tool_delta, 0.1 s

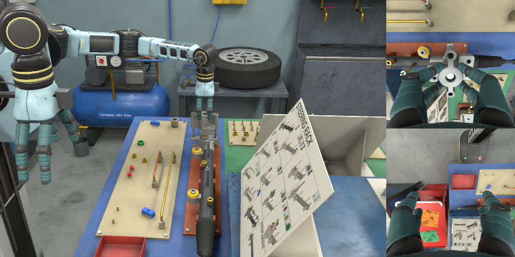R -252 346 549, 0 100 0, 6 0 100, 112, tips 19 -66 131, 19 66 131, -19 66 131, -19 -66 131. L 42 587 1202, 0 100 0, 6 0 100, 21, tips 19 19 129, 19 -19 130, -19 -19 130, -19 20 130. Base. Camera 757, 0 47 88, 100 0 0

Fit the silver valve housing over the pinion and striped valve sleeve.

R500500500500500500500 L500500506500500500485t498480491i503533482m503534480r503465480
